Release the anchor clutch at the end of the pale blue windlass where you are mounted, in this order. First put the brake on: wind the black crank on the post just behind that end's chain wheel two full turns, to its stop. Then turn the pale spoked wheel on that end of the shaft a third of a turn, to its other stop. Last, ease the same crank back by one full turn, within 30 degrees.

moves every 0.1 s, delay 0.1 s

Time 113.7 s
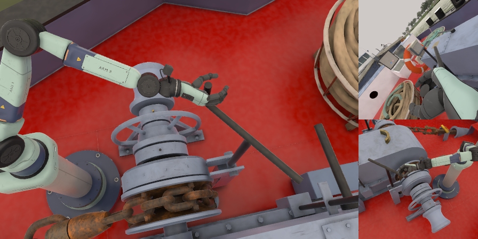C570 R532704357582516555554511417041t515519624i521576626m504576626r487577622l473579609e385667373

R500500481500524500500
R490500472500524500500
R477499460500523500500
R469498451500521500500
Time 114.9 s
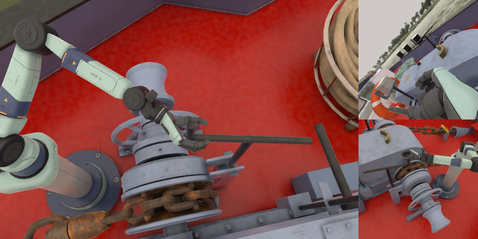C570 R518703310599515507505511401048t514515625i521579626m504579626r487580622l473581609e385681383

R530501443500493500500t503493500i500507499m500508499r500508499l500507498e544469447
R537501447500493500500t503485498i500512499m500517500r500513499l500509496e545476444
R544502452500493500500t502482497i500514499m500518500e546483442
R550501458500493500500t500485496i500509498r500508500l500508496e545489440
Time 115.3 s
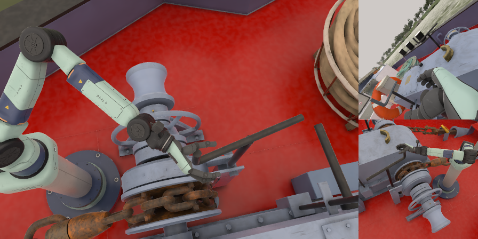C570 R526704291598515514512511401083t518499625i521597626m504596626r487596622l473595607e399671367

R553501462500494500500t499493497r500505500l499505497e543497442
R555501465500495500500t498497498m500501500
R557500469500495499500t498501499
R559500472499495498500t498503500
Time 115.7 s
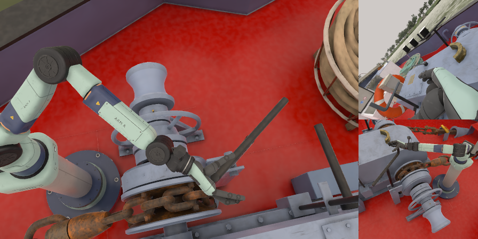C570 R543704278597514520518510402096t518483621i521606624m504606625r487606622l472601604e413670349

R560500477499496498500t496505501
R561500482499496498500t495506502
R562499488499497498500t497506502
R562499493499497497500t503505502
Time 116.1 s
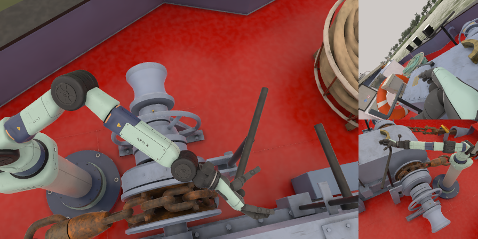C570 R562703269596512523522509403096t514486621i521606624m504606625r487607622l472601604e426676332

R559498499499498497500t504504501
R554497504499498496500t505503501
R534495507499500498500
R502495507501501503500
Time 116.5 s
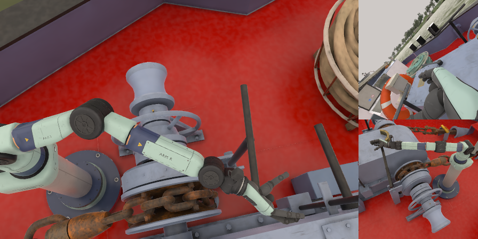C570 R582703268596509525525507403096t516490622i521606624m504606625r487607622l472601604e436691316

R473494508503503507500t497502500
R453492509504505510500t500500501
R443493508505507511500t499497500
R453493506504506509500t497496500
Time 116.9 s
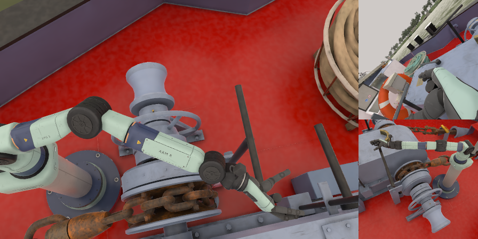C570 R577701270596514523522511403096t516492623i521606624m504606625r487607622l472601604e433683319

Rt500497500
Rt501498500
R499500500t500499500
hold
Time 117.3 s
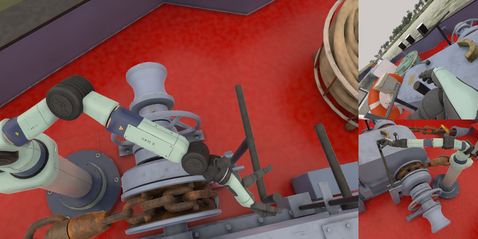C570 R565700271596520518515515402096t516488623i521606624m504606625r487607622l472601604e425671326

R498499500
R486497505502503503500e488485505
R470495511504506507500e476473514
R468499520504508508500e476476521
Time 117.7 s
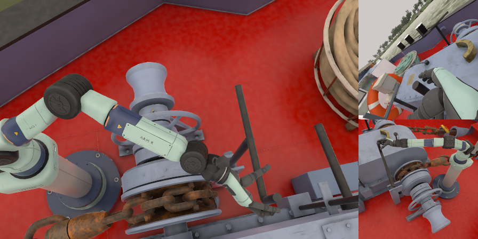C570 R563700272596522517514517402096t515487623i521606624m504606625r487607622l472601604e424670326

R479508526504507507500e484491525
R492517530503505505500
R497519531503504504500
R499521530502504504500
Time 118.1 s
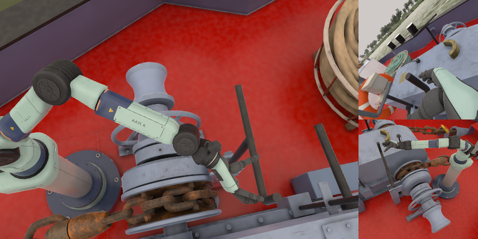C570 R556703280595529511504522403096t515487623i521606624m504606625r487607622l472601604e417665334

R500521531502504504500
R502522531502504504500
R502523531503503504500
R503524530503504504500
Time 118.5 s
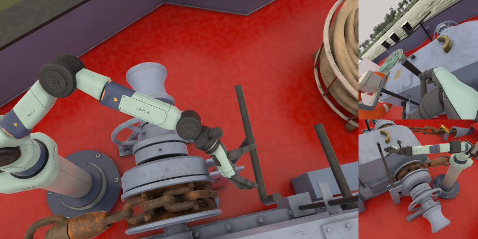C570 R555710291594533507499525403096t515487623i521606624m504606625r487607622l472601604e417669342

R504525529503504504500
R505526530503504504500
R506526529503503503500
R515519522502496502500
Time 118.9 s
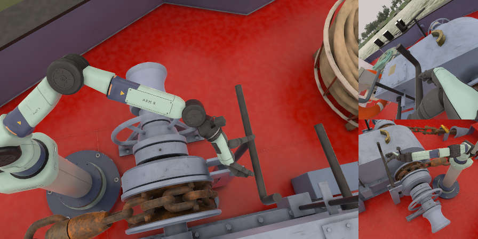C570 R557719301593538504493528404096t515487623i521606624m504606625r487607622l472601604e418675347

R527511513501488502500
R533503505500481501500
R534503507500477500500
R534504510501474499500i501496502m503497501
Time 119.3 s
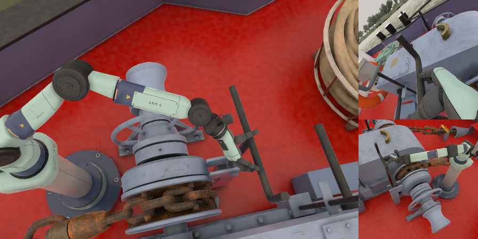C570 R563722306590540514502528404096t515487623i520609623m502609624r487606622l472601604e422678343

R531504514501473499500m503496501
R529504517502473499500i501494502m504495501
R526504522502472499500i501494502
R523504526502472499500i501494502m504495501
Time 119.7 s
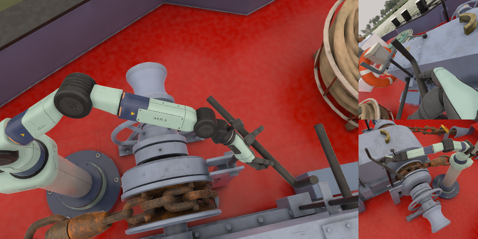C570 R571723310584541536526528408096t515488623i521608623m502608624r487606622l472602604e426676330

R520504530502472499500m504495502
R516503534503472499500i500495502m504495502
R513503536503471499500i500494502
R508503538503471499500i499494502m505493502
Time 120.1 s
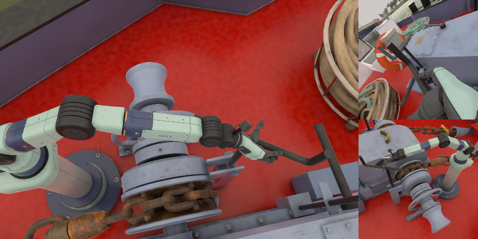C570 R575723317571541557549528418096t515488623i523608623m503609624r487606622l472602604e430676313

R503503539503471499500i498491503m505491502
R498502541503471500500m505489503
R494502541503471500500i497488504m505487503
R489503541503471500500i497486505m506484504
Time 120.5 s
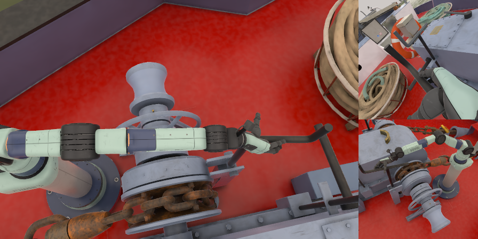C570 R575723326554541574569528434096t515487623i523612622m503614623r487606622l472602604e432681297

R484503540503471500500i496485505m506482504
R479503539503471500500i496483505m506480504
R475502537503471501500i495482506m505477504e505524481
R470502534503472501500i495481506m505475504e504521483
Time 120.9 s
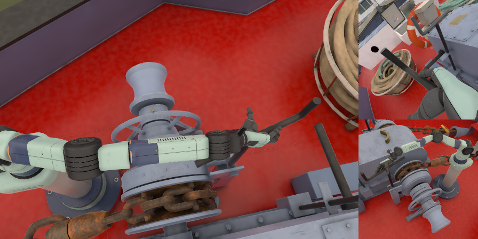C570 R569723335529540587587527458096t515487623i524612622m504617623r487606622l472603603e434689286

R468502530502473502500i494480506m504472504l500502499
R470502528502478502500i493480506m504471504
R475501527503486503500i493479505m503468503
R500499500500502500500t500503501i493477506m503464503r501497500l499496503
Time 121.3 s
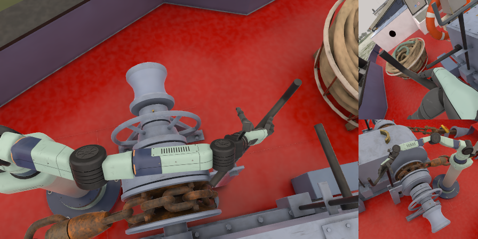C570 R563722337507541591595525481096t515487623i524608623m505617623r487607622l472608600e436696284

Ri493477505m503462502r501496500
R504499500i493480504m502461501l499495503
Rm501467498l500497502
Ri496496500r500501500l501499501
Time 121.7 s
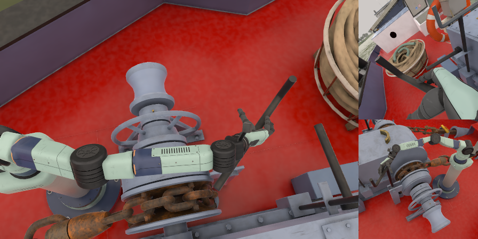C570 R564722335511542590595523478090t515490624i519590628m508601625r488603622l471603603e436697284

R497503506i497501500m499476499l501500500
R498503505i498504499m498478499
R498502505i498507499m497479500
R499502505i501513498m497481500
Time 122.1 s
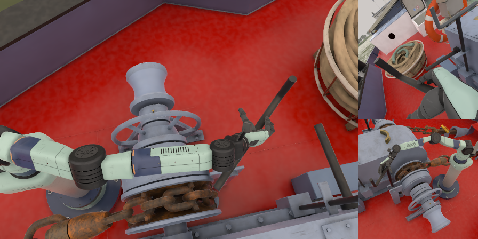C570 R564721335513541590594524476088t515490624i518589628m509598625r487604622l472602603e436696284

R499502505i502513497m497482500
R500502504i502511497m497483500
Ri501505499m497486500
R500501504m497488500
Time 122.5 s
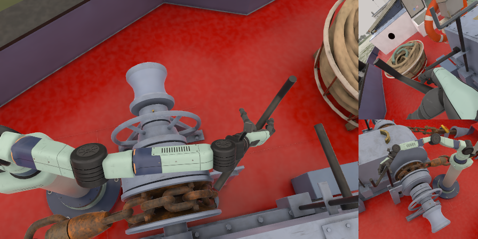C570 R565721335512541590594524476094t515490624i520602625m507596626r487604622l472602603e436697285

Rm497490500
R500501503m496492500
Rm496494500
Rm496495501
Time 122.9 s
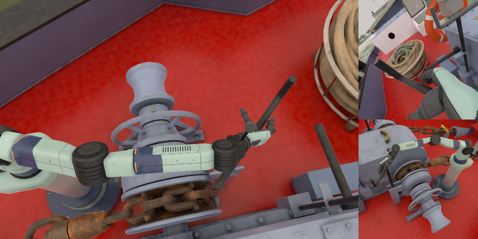C570 R566721335512541590594525476094t515490624i521603625m505595626r487604622l472602603e437698286

Rm497497501
Rm497499501
Rm498500500r500499500
R500500504501501500500t500497499i501502499m498504500r500502500l500502499
R504496507502505497500m499505500
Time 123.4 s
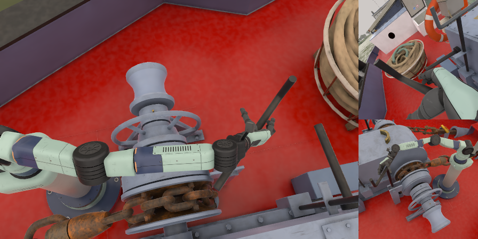C570 R566721335512541590594525476095t515490624i521603625m502598626r487604622l472602603e437698287

R509489512504510494500i500502499m499505499
R513483517505514491500m501505499r500501500
R516479523506517490500m502504499
R518478527507518489500
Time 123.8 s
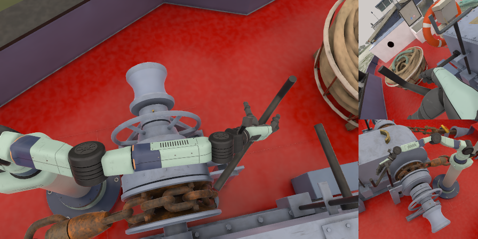C570 R569717340525536590592519466096t515488623i521605624m502604626r487607622l472604602e436694286

R519477531507519489500
R520478531507519489500m501501500
R518479530506518490500
R517483526506516491500
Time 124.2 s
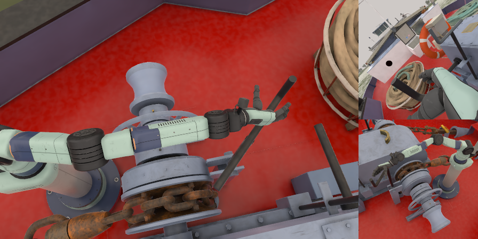C570 R577709350549524584584511448096t515488623i521606624m504606625r487607622l472604602e435689295

R515485523505514492500
R513490518504512493500
R509493515503510494500
R508496510503509495500
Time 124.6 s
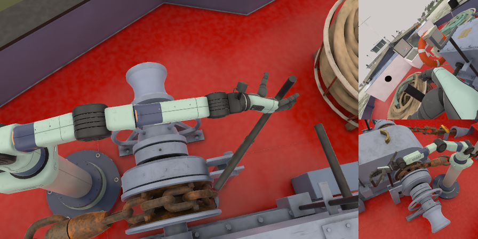C570 R583704357564514576576507435096t515487623i521606624m504606625r487607622l472604602e435688314

R508498507503508495500
R507496510502507495500
R503494511502505496500
R500495510
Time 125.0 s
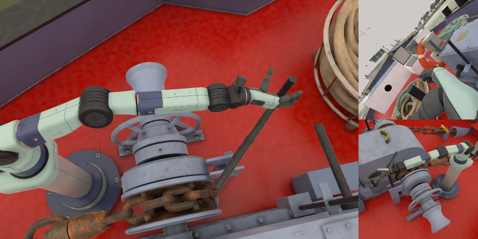C570 R585703360571507570570506429096t515487623i521606624m504606625r487607622l472604602e435694329

hold
hold
hold
hold
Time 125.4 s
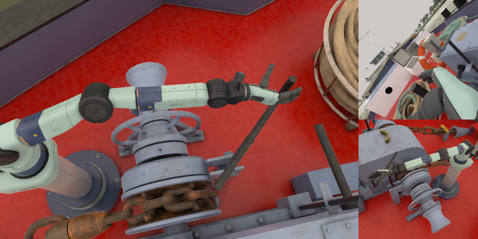C570 R585702362572506569569505428096t515487623i521606624m504606625r487607622l472604602e434697334

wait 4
R499500506499496500500
R497500512499493499500
R495498516499490499500
R494498516500490499500
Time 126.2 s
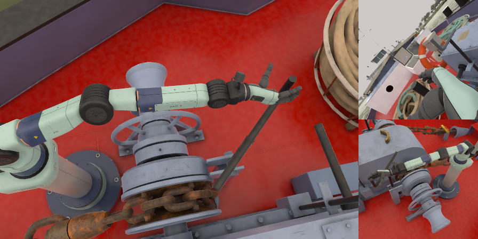C570 R585702363569506572572505430096t515487623i521606624m504606625r487607622l472604602e435696331

R491497514500490499500
R488499513500489500500
R484498516500488500500t500501501i500496502m500499500r500498500
R479498517500486500500i500492503r500495501
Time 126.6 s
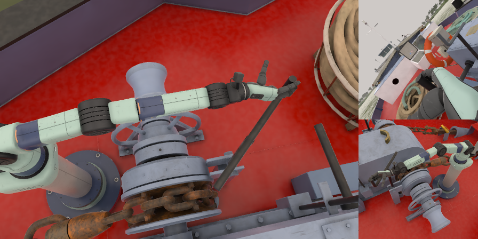C570 R582702367561506579579504439096t515487623i521611622m504608625r487610621l472604602e437693319

R475497519500485500500i500489504m500495500r500493502l500499501
R472497519500483501500t500506502i500490504m500497501r500495502l500499500
R465497521500481501500t500510503i500489504m500496501
R459497522500480501500t500518504i501485506m500494502r501495502l500499501
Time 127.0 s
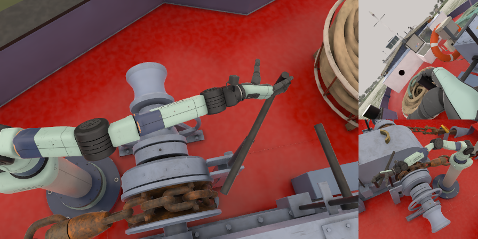C570 R575701370549506587587504451096t515490624i520612621m504607625r487610620l472605602e438694302

R451497523500483501500t501528503i500478507m500490501r501493502
R445497524499486502500t501528501i500477507m500490501r501493502
R441498521498489503500t501523499i501476507m500492501r501494501l500498501
R442501517498492503500t500511499
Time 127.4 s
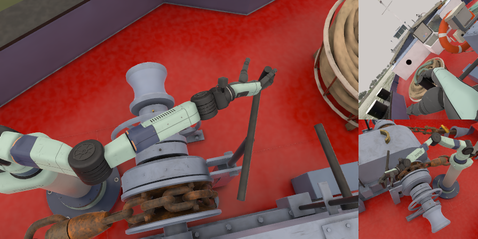C570 R560700374534507594594505466070t516519628i519608623m504600626r487605622l472604602e435694285

R451502514498494502500t499475498i502486503m500488499r500484500l500487505
R464503512498495502500t499478498i502477501m500490499r499487500l500490505
R478503512i502476499r499488500l500490505
Rt500497498i502480498m500496499r500490499l500489505
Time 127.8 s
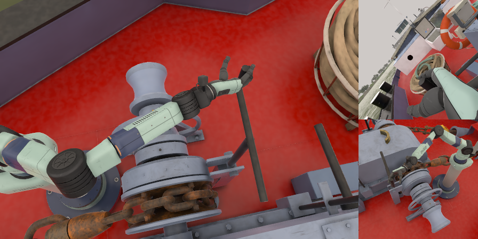C570 R545700375529510595595506470068t515510626i520598625m504588626r487594622l472600604e428683276

R492503512i502484498m500498499r500489499
Ri502487500m500500499r500490499l500485505
Rm500501501
Rm500501501l500484505
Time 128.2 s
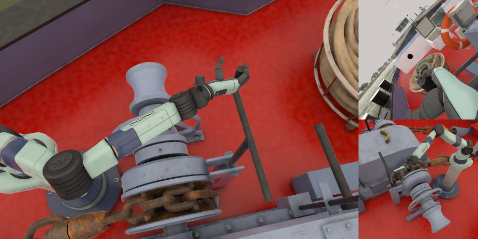C570 R543700375528511595596505471062t515507625i522584623m504585625r487587621l472597606e427682275

R494503512i500494501l501482505
R498503509i499495502l501488504
R515503499t500508500i499494501m500497499r500498501l501492502
R527503484t500502500i499502501m500498500r500502501l501495501
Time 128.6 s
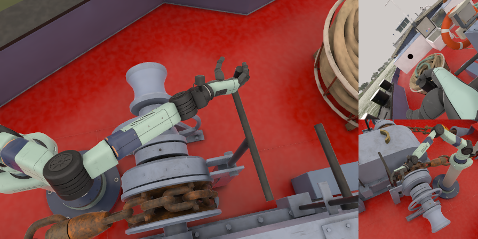C570 R543700375528512595596505472062t515507624i522582624m504586626r487583621l471594608e428682275

R521501464i499505501m500499500l500496501
R502495446l500498500e490520460
R482487443i500502500l500498500e477503450
R473481446501500500500e469492450
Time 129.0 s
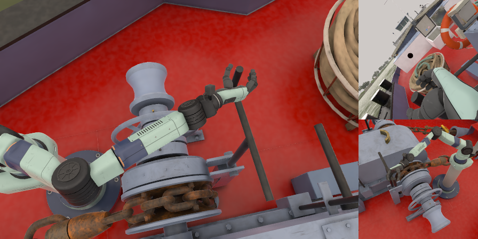C570 R549700365526511596596507473059t515510624i521584626m504584625r487585622l472587609e429691270

R467475451l500501500e464484455
R464470456
R461467462
R459463467
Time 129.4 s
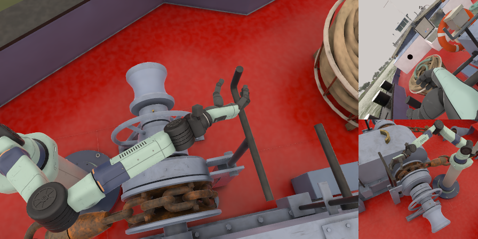C570 R538692347526510596596507473060t515509624i521584626m504584625r487585622l472587609e418686253

R458461472
R461462477
R473474487
R487488494
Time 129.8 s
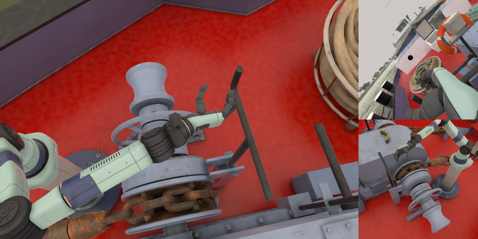C570 R524679337526510596596507473060t515509624i521584626m504584625r487585622l472587609e402676244

hold
R500500500
hold
hold
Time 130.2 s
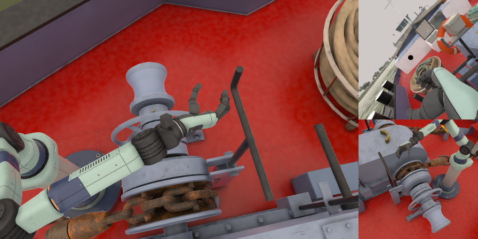C570 R521676335526510596596507473060t515509624i521584626m504584625r487585622l472587609e399674243

hold
hold
hold
hold
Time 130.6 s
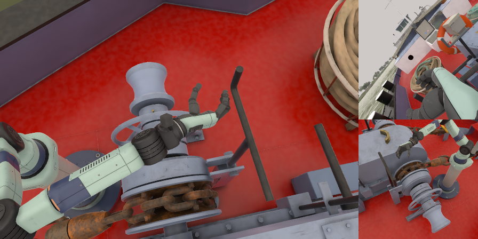C570 R521676335526510596596507473060t515509624i521584626m504584625r487585622l472587609e399674243

hold
hold
hold
hold
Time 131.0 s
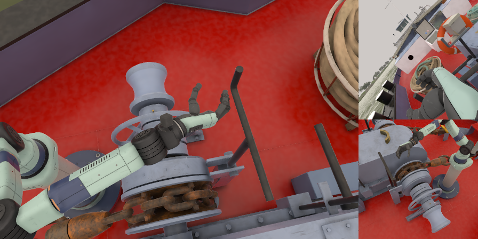C570 R521676335526510596596507473060t515509624i521584626m504584625r487585622l472587609e399674243

done
